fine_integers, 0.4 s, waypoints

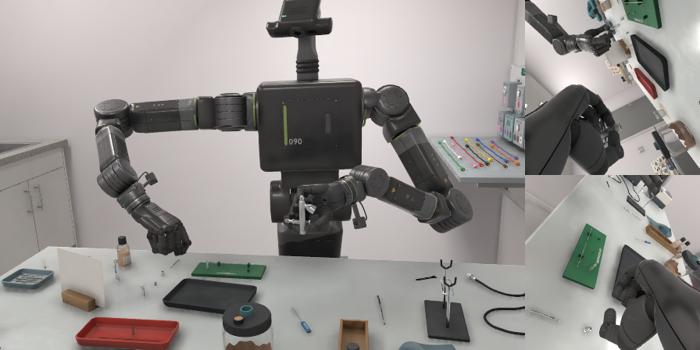R 343 -347 53, 2 6 -100, 34 94 6, 8, tips 18 31 107, 18 63 108, 6 44 73, -10 42 63, -22 40 56. L 445 -46 152, 91 -33 -24, 34 94 0, 0, tips 18 -35 106, 19 -55 108, 7 -45 63, -10 -43 56, -22 -42 51. Base. Camera 1378 -68 502, -97 -5 -24, -4 100 -4
34348,-34685,5305,5454,30815,943,773,1762,3077,10671,1821,6325,10786,619,4375,7261,-996,4154,6264,-2207,4009,5634,44488,-4571,15223,3177,17953,-2497,0,1784,-3502,10593,1883,-5453,10768,658,-4531,6293,-998,-4272,5585,-2203,-4156,5052,0,0,0

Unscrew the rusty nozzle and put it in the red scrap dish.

37761,-23849,17391,5444,30832,948,821,1766,3070,10673,1816,6330,10780,618,4388,7318,-993,4038,6541,-2152,3900,5902,44497,-4564,15210,3175,17969,-2500,0,2044,-5504,9490,2400,-3445,8990,658,-4540,6296,-1046,-4219,5653,-2152,-4158,5094,0,1,0
